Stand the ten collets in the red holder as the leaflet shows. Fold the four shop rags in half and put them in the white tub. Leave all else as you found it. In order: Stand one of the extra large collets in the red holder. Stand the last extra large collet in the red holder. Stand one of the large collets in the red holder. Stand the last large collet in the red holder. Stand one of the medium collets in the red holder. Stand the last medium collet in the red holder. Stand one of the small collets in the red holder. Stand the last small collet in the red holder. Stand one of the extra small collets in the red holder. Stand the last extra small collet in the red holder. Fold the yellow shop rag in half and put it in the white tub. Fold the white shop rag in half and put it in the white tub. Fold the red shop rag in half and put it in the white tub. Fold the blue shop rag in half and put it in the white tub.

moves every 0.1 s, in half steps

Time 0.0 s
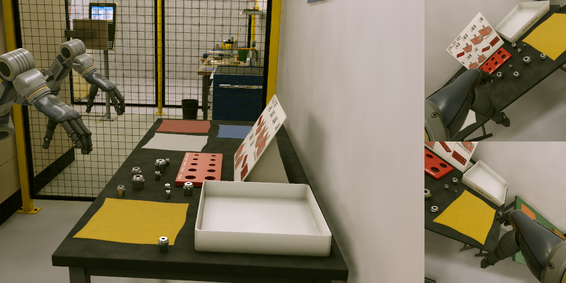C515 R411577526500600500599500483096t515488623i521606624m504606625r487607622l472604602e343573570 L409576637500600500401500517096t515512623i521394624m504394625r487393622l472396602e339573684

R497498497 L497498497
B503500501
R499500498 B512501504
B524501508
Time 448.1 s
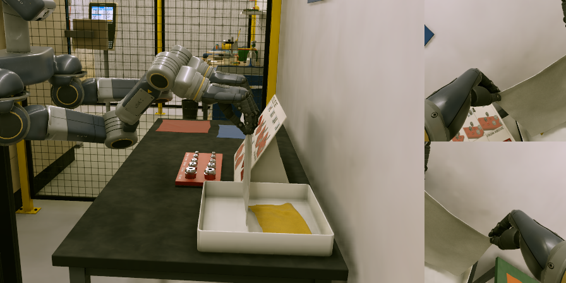C515 R525557506546589501589454501000t513540625i522549625m504552626r487547622l473549609e440570548 L528557560547588496412547509000t515459626i520447626m503453626r487453622l472451609e457555633

R525510499 L527510499498498499500
R525510499 L525510499
R525510499 L525510499
R523508498 L523510498
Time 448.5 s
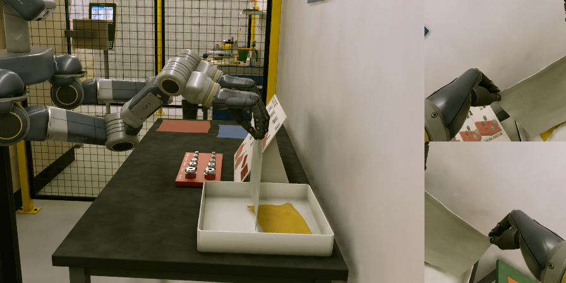C515 R532559506547588501588453501000t513540625i522549625m504552626r487547622l473549609e441572546 L534559560547588496412547508000t515459626i520447626m503453626r487453622l472451609e458557631

R521508498 L521508500
R517506498 L516506500
R511504499 L511504499
R504502499 L504502499
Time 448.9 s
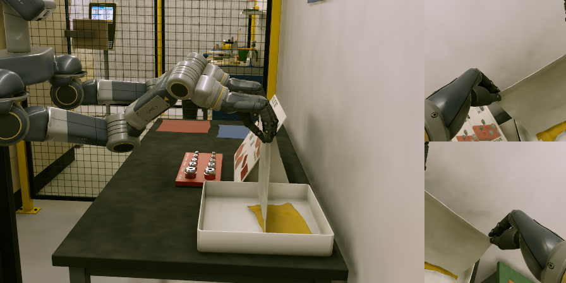C515 R537562506547588501588453501000t513540625i522549625m504552626r487547622l473549609e442572544 L539562560547588496412547507000t515459626i520447626m503453626r487453622l472451609e458558630

hold
R498498499 L498498499
hold
hold
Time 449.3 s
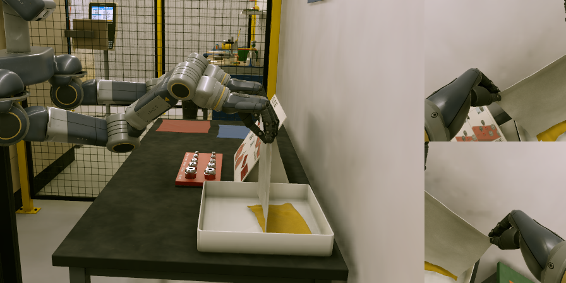C515 R537562506547588501588453500000t513540625i522549625m504552626r487547622l473549609e442572544 L540562559547588496412547508000t515459626i520447626m503453626r487453622l472451609e458558629

hold
hold
hold
hold
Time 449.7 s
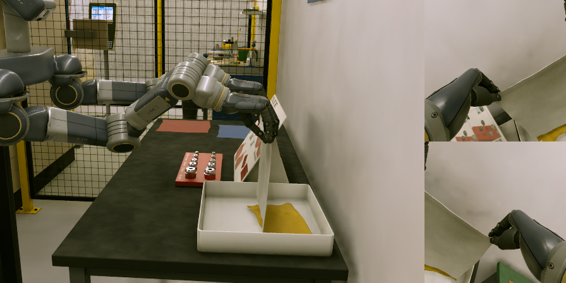C515 R537562506547588501588453501000t513540625i522549625m504552626r487547622l473549609e442572544 L540562559547588496412547508000t515459626i520447626m503453626r487453622l472451609e458558629

hold
hold
hold
hold
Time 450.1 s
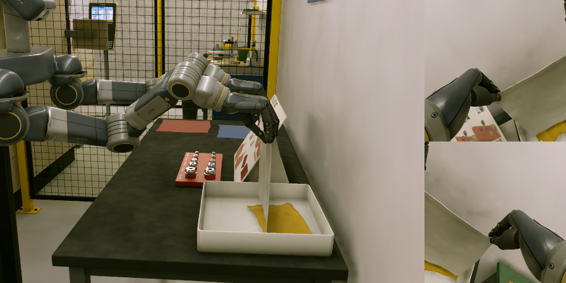C515 R537562506547588501588453501000t513540625i522549625m504552626r487547622l473549609e442572544 L540562559547588496412547508000t515459626i520447626m503453626r487453622l472451609e458558629

hold
hold
hold
hold
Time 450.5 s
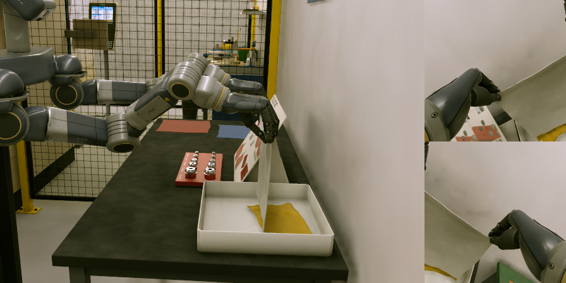C515 R537562506547588501588453501000t513540625i522549625m504552626r487547622l473549609e442572544 L540562559547588496412547508000t515459626i520447626m503453626r487453622l472451609e458558629

R498504499 L498504499
R502512499 L502512499
R507518498 L506518500500498500500
R511522499e501506498 L511520499
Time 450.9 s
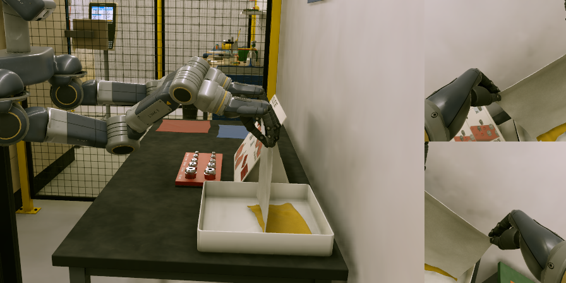C515 R539565506547588501588453501000t513540625i522549625m504552626r487547622l473549609e442573544 L541565559547588496412547507000t515459626i520447626m503453626r487453622l472451609e458559629

R513520497 L515520498e502504494
R517516498 L517518498
R521512498 L519512499
R523510498 L523510498
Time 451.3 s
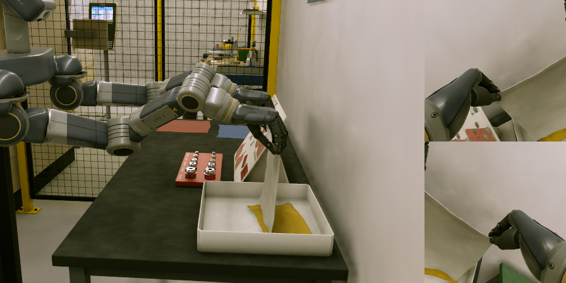C515 R543569506547588501588453501000t513540625i522549625m504552626r487547622l473549609e443574543 L546569559547588496412547507000t515459626i520447626m503453626r487453622l472451609e458560628

R523508498 L523508498
R523510498 L523510498
R521510498 L523512500
R519512497 L521512500
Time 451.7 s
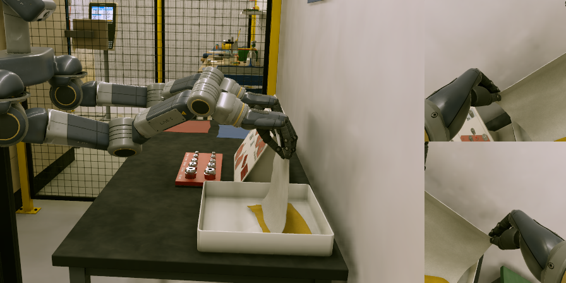C515 R548571505547588501588453501000t513540625i522549625m504552626r487547622l473549609e444574540 L551571559547588496412547507000t515459626i520447626m503453626r487453622l472451609e459561625

R519516499 L517514498
R517520498 L515518500502498501500
R515520498 L516520500
R515520498 L517520498
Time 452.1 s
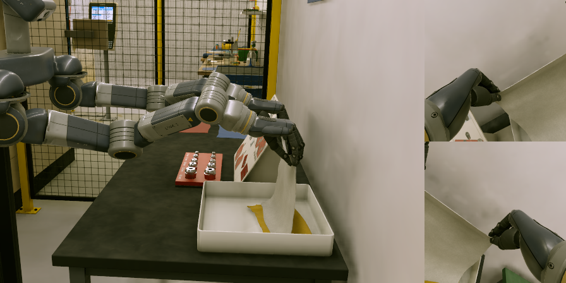C515 R553576505547588501588453501000t513540625i522549625m504552626r487547622l473549609e445575537 L556576559546589497412546506000t515459626i520447626m503453626r487453622l472451609e460562622

R515520498498502499500 L515520498
R515520498 L515520500
R515520498 L515520500
R513520499 L515520500e502502486
